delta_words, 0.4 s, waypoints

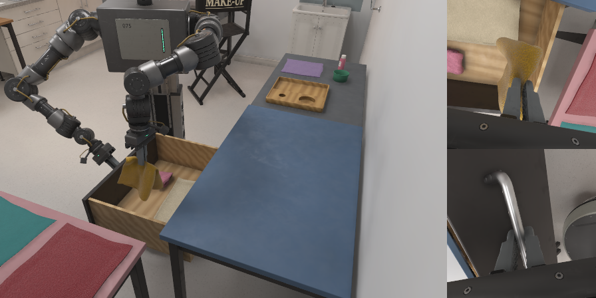R -447 938 1123, 70 66 -27, -62 75 24, 12. L -269 705 892, -4 99 -10, -37 -11 -92, 5. Base. Camera 1668, 1 59 81, 100 -2 0

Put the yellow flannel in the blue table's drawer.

R left 2 tipaway 0 close 12 L left 80 down 50 away 20 tipaway 1 cw 1 close 1 B500500500
